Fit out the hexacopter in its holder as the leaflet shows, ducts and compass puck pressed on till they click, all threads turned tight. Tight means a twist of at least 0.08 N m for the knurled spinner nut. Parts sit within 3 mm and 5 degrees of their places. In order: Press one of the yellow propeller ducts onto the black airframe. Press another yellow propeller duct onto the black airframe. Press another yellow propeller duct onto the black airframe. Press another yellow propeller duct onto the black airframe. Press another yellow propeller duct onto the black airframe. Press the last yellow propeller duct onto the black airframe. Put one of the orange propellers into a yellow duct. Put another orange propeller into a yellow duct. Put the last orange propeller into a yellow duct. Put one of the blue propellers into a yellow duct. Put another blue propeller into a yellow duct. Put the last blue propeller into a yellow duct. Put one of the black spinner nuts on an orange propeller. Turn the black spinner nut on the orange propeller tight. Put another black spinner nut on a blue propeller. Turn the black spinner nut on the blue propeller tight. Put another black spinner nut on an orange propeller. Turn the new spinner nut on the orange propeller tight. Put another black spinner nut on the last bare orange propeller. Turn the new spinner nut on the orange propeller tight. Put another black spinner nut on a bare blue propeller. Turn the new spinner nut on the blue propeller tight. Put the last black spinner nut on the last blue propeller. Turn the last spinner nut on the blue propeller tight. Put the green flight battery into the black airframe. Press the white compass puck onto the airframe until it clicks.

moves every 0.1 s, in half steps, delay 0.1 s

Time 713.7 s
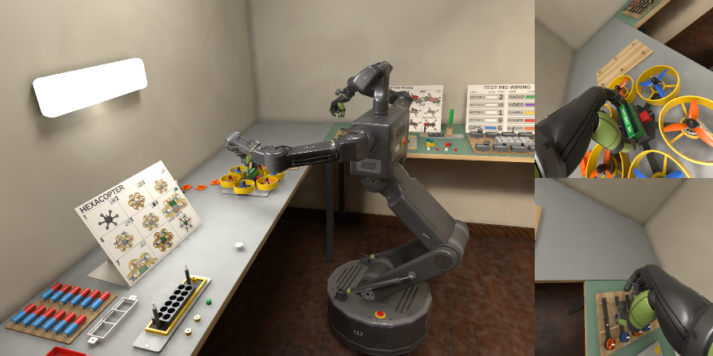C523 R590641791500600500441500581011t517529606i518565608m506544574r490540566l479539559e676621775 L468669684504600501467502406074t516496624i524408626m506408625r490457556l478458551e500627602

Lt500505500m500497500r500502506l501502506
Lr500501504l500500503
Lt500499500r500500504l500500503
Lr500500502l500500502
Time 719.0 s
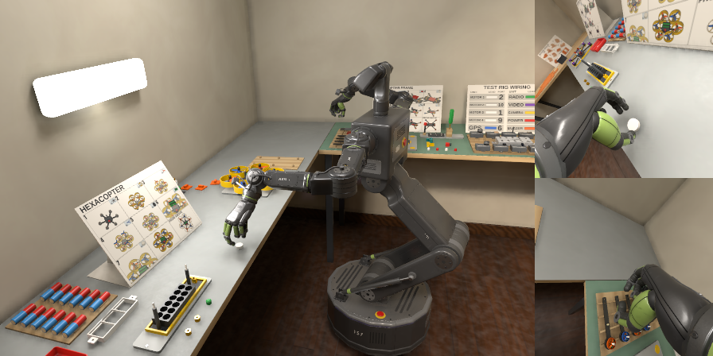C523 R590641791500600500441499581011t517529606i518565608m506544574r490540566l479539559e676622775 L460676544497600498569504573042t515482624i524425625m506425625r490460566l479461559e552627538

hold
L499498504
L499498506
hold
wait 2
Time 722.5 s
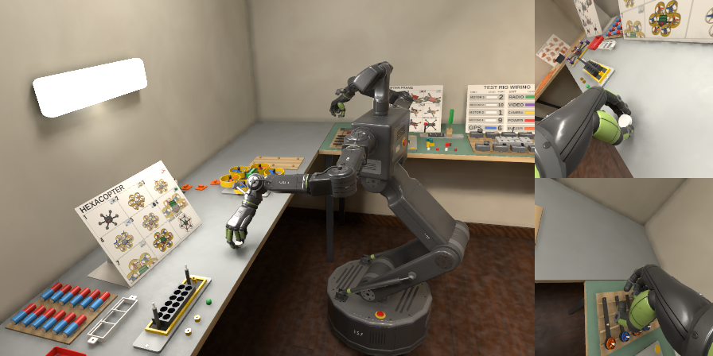C523 R590641791500600500441499581011t517529606i518565608m506544574r490540566l479539559e676622775 L460680545497600497569504572019t516471624i524439625m506436626r490460558l479460553e551626539

L501422506500530500500t502472490i498513495m500516493r500499498l500499499e520508493
L499420514500538500500t502472489r499499499l500499499e520510493
L500422524500538500500e504506499
L499432540500538498500t502470488r500498499
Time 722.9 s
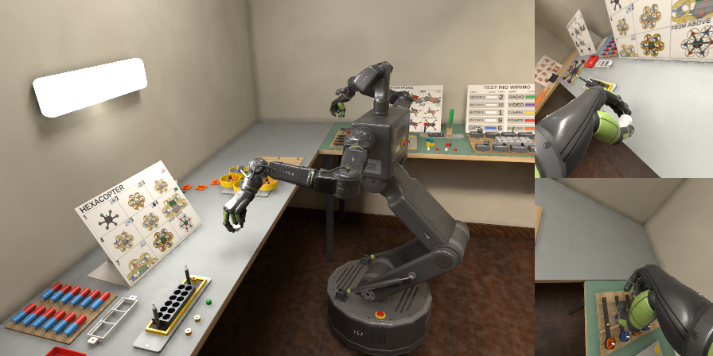C523 R590641791500600500441499581011t517529606i518565608m506544574r490540566l479539559e676622775 L460663547497600498583504555019t516471624i524440625m506436626r490459557l478459551e555627537

L500444555500538498500i497513495m499517492
L500458567500538500500t502470488
L498472575500536500500
L499484579500536500500
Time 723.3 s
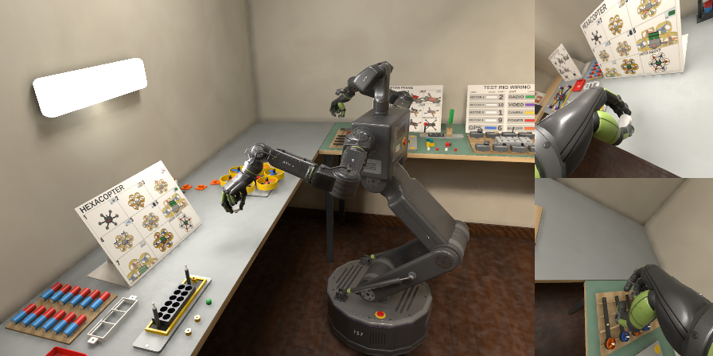C523 R590641791500600500441499581011t517529606i518565608m506544574r490540566l479539559e676621775 L460652559497600498596504529019t516471624i524440625m506436626r490457556l478459551e553627538

L501492582502538500500
L501498580502538498500
L499500581500538500500
L499500581500536500500
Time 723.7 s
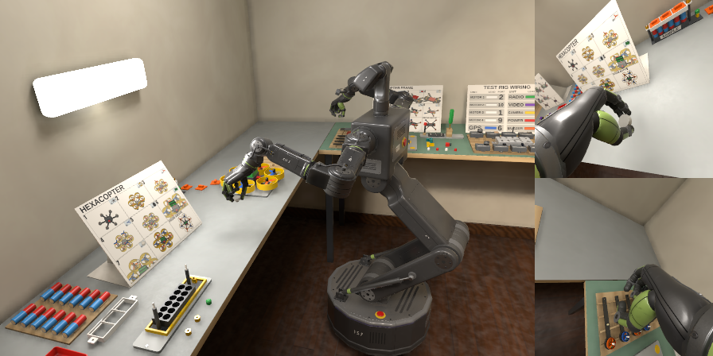C523 R590641791500600500441499581011t517529606i518565608m506544574r490540566l479539559e676621775 L460650577497600500600503500019t516471624i524440625m506436626r490457556l478459551e549626539

L499500581500536500500
L499498581500538500500
L501498582502538498500
L501500580502538498500
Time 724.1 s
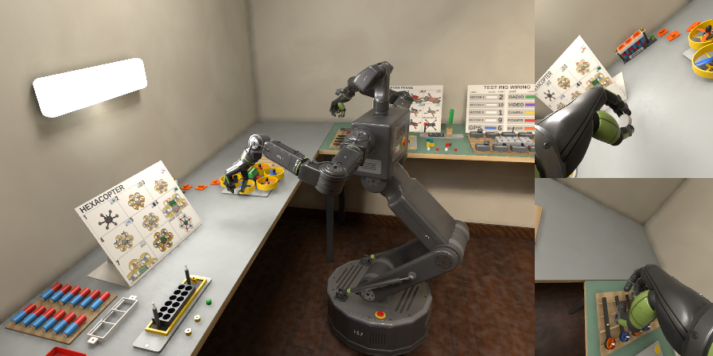C523 R590641791500600500441500581011t517529606i518565608m506544574r490540566l479539559e676621775 L460651595497600500596503472019t516471624i524440625m506436626r490457556l478459551e543625542

L499500579500536500500
L499498581500536500500
L501498582502538500500
L501500580502538500500
